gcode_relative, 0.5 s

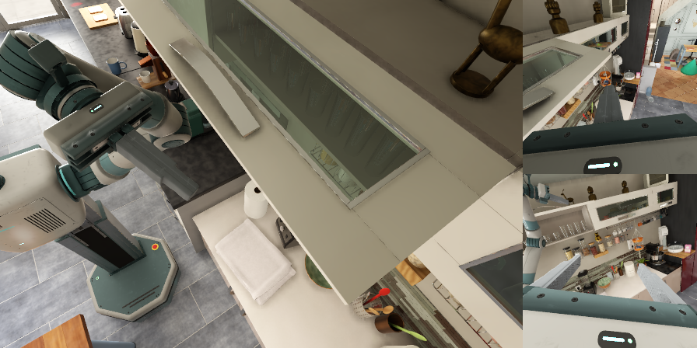R 560 -211 1640, 39 92 -8, 83 -39 -41, 128. L 588 423 1910, 85 39 -34, 44 -90 6, 0. Camera 788 386 2239, -42 35 -83, 55 83 7

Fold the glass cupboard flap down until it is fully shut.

T1 G91 G1 X0.3 Y-0.2 Z-0.1
T2 G91 G1 X15.1 Y60.8 Z27.3 A0.8 B2.3 C20.2 S0.0
